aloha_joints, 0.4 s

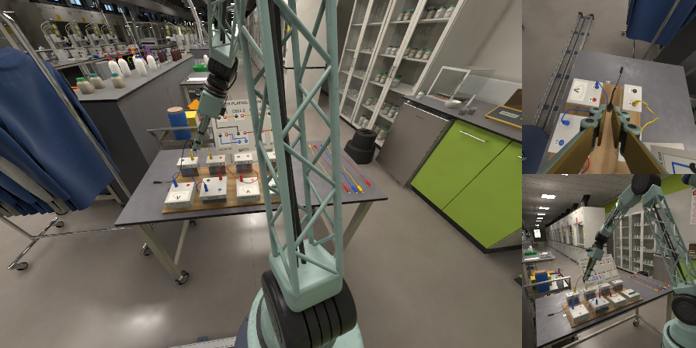R joints 33 20 111 36 49 -103, 680 -248 255, 33 32 -89, 70 -71 1, 12. Torso joints 25. Base. Camera 31 141 645, 46 -62 -63, -80 -60 0
[0.584, 0.342, 1.943, 0.636, 0.852, -1.792, 0.07, 0.025, 0.000, 0.000, 0.000]

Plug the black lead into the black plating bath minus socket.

[0.649, 0.364, 2.147, 0.825, 0.733, -2.088, 0.00, 0.025, 0.000, 0.000, 0.000]
